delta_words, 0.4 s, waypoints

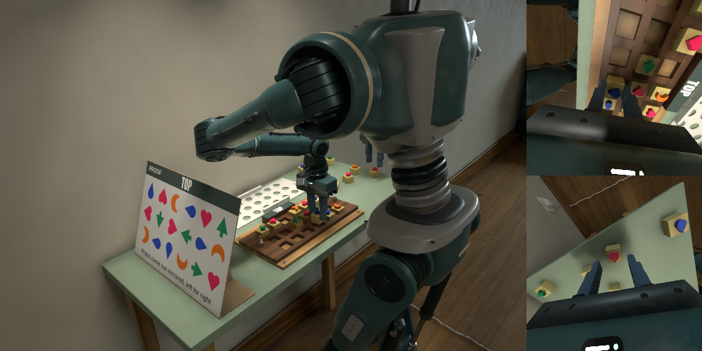R 352 567 1350, 0 100 0, 45 0 -89, 46. L 104 572 1012, 0 100 0, -69 0 72, 28. Base. Camera 628, -4 40 92, 100 9 0

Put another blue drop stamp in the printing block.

R right 1 down 12 cw 1 close 4 L down 4 near 1 tipleft 1 close 2 B500500500
